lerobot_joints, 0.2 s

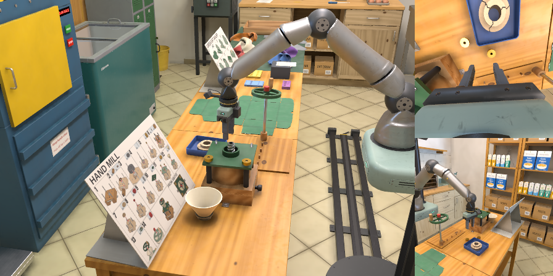R joints 5 45 12 83 -11 53 23, 640 33 115, 0 0 -100, -21 -98 0, 42. Torso joints 575. Base. Camera 382 1473 851, 20 -87 -46, -98 -22 -2
{"j1.pos": 4.6, "j2.pos": 45.2, "j3.pos": 12.0, "j4.pos": 83.2, "j5.pos": -10.7, "j6.pos": 52.8, "j7.pos": 22.9, "grip.pos": 39, "t1.pos": 575.1, "forward.pos": 0.0, "left.pos": 0.0, "turn_left.pos": 0.0}

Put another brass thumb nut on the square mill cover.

{"j1.pos": 8.0, "j2.pos": 48.6, "j3.pos": 14.0, "j4.pos": 84.5, "j5.pos": -14.0, "j6.pos": 48.6, "j7.pos": 12.4, "grip.pos": 39, "t1.pos": 575.4, "forward.pos": 0.0, "left.pos": 0.0, "turn_left.pos": 0.0}
